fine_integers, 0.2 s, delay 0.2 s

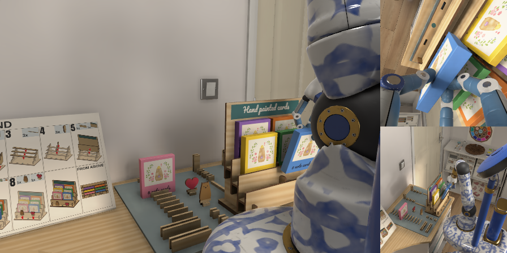R 343 -280 232, 31 1 -95, 95 0 31, 12, tips 0 -21 146, 5 9 140, -6 9 140. Base. Camera -114 326 382, 86 -47 -19, -48 -88 -1
34319,-27990,23153,20549,20570,3352,1222,0,-2057,14558,530,946,13976,-558,937,14025,0,0,0

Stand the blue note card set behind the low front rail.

34708,-29590,22535,20447,20471,3365,0,0,428,13153,-973,-555,12675,1039,-566,12625,0,-3,-1
